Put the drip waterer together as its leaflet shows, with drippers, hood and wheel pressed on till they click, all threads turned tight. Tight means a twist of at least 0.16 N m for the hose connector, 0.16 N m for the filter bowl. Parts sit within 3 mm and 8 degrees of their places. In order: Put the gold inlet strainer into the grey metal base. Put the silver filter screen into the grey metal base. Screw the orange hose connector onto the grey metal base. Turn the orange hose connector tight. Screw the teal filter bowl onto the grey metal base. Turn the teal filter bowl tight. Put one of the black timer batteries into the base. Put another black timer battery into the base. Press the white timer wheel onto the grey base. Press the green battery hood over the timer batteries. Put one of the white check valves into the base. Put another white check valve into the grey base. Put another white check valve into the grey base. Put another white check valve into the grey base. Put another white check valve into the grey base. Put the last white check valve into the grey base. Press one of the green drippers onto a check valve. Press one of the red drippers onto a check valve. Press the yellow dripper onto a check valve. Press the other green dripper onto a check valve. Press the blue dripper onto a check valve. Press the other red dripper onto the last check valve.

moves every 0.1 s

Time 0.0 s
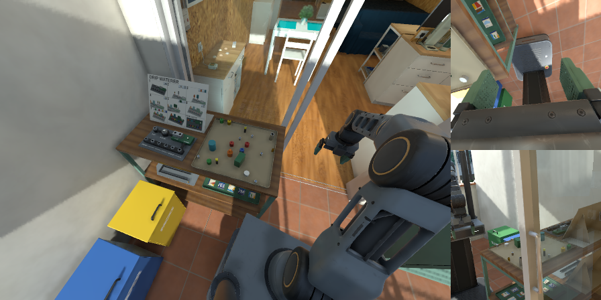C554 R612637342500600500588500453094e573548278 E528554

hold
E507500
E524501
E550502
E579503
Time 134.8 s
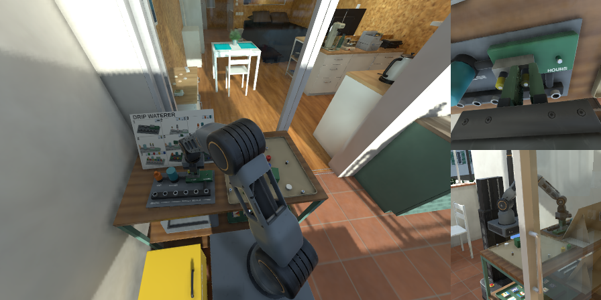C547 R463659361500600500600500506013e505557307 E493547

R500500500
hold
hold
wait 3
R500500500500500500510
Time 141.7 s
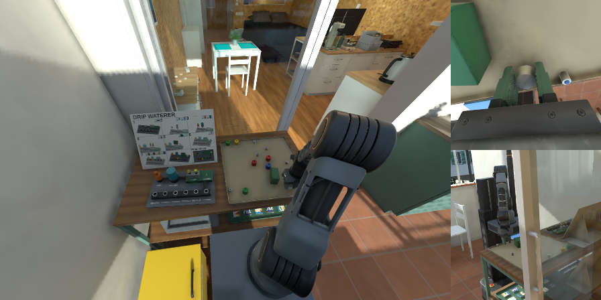C547 R578665345500600500600500502029e554547300 E493547

R476457504
R459460507499499500500
R445471509
R438486510
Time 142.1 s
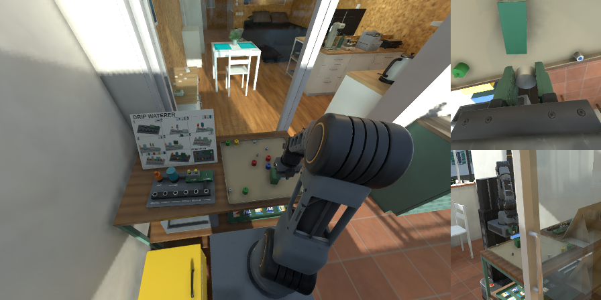C547 R562649348501600500600499503029e544540289 E493547

R434497510
R434504510500499501500
R433508510
R433509510
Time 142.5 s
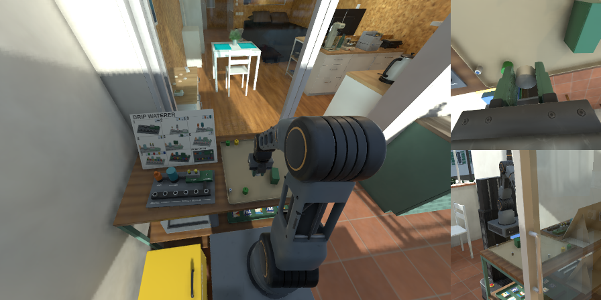C547 R534649353501600499600499504029e536541291 E493547

R434509511
R434509511500499502500
R433510510
R432510510
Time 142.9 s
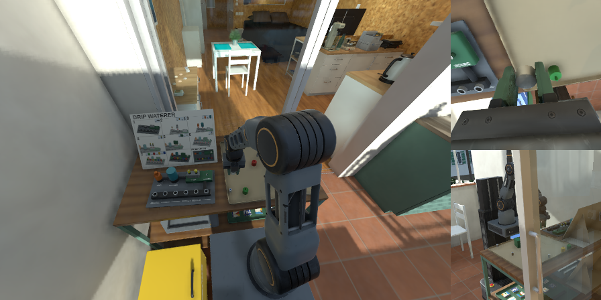C547 R506653357500600499600500505029e525545299 E493547

R437511510
R446511509501499501500
R457511507
R467510505
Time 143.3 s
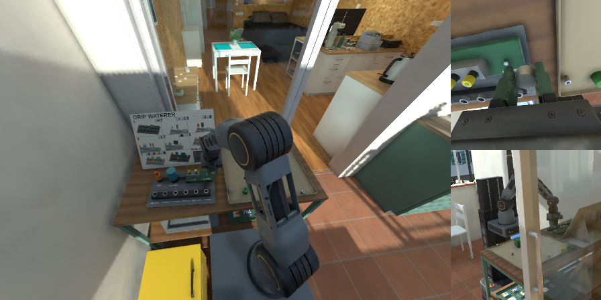C547 R485656361500600500600500505029e514551305 E493547

R478509503
R489508502
R495505501
hold
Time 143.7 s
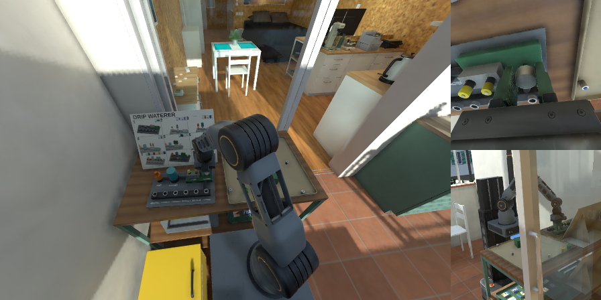C547 R477660362500600500600500505029e510554308 E493547

hold
hold
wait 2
R500501501496500499500
R500502501491500499500
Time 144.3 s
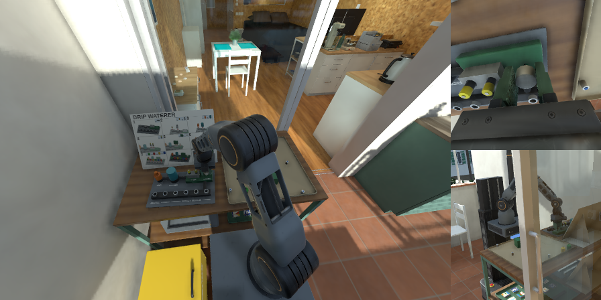C547 R476660362500600498600500505029e510555309 E493547

R500504502490500499500
R500505501491500499500
R500504500494500500500
R500503500
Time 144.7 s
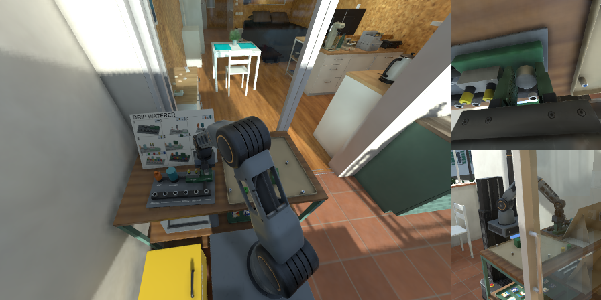C547 R476662363501599485600500505029e509559313 E493547

R501502499500500500500
R501502498
R500501498502500500500
R500501498503500500500
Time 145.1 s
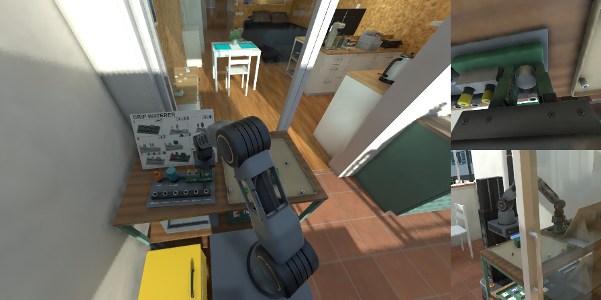C547 R476663362501599486600500505029e509558313 E493547

R500501498506500500500
R500500499508500501500
R500500500508500501500
R500501500506500500500
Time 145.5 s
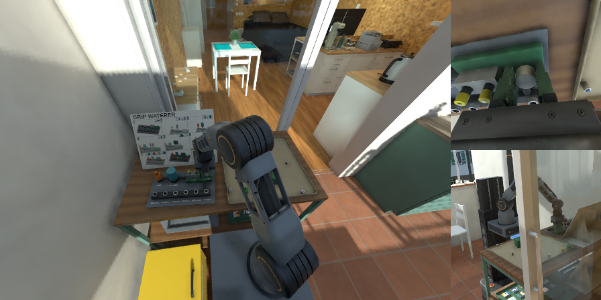C547 R476663362500600496600500505029e509556310 E493547

R500501500504500500500
hold
hold
hold
R500501500
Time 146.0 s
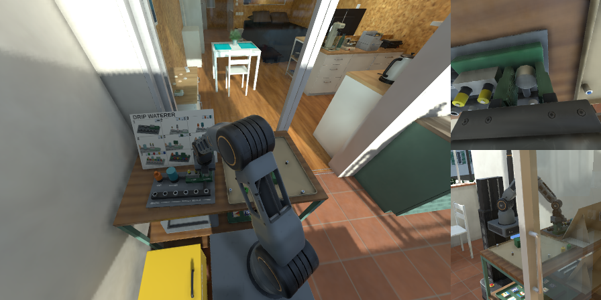C547 R476663362500600500600500505029e509555309 E493547

R500503500
R500504501
R500505501
R500505500
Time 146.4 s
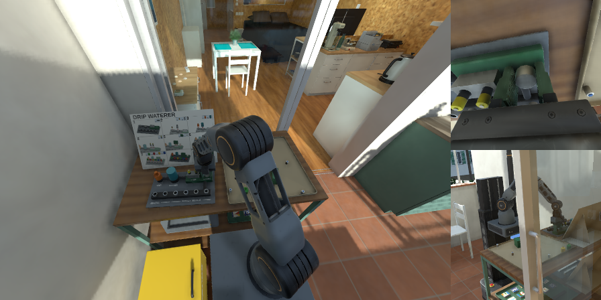C547 R476665362500600500600500505029e509556310 E493547

R500504500
R500506500
R500508500
R500510500
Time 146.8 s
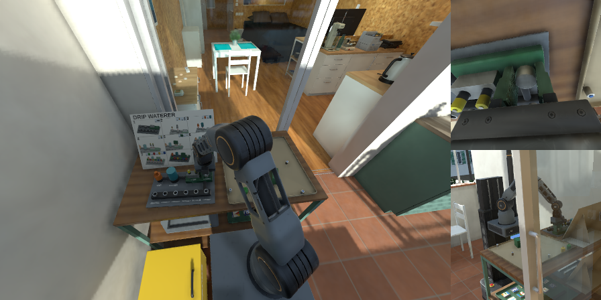C547 R476665362500600500600500505029e508556311 E493547

R500512500
R500501501
hold
hold
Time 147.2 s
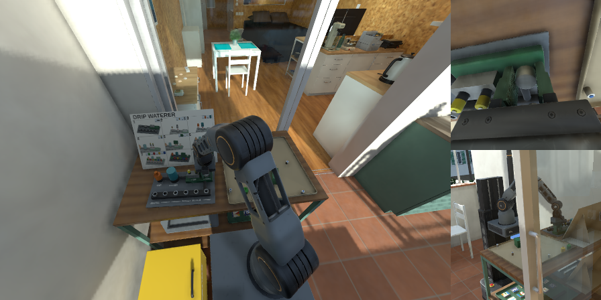C547 R476665362500600500600500505029e509556310 E493547

hold
hold
hold
R500500500
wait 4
R500500500500500500510
R500500500500500500508
hold
hold
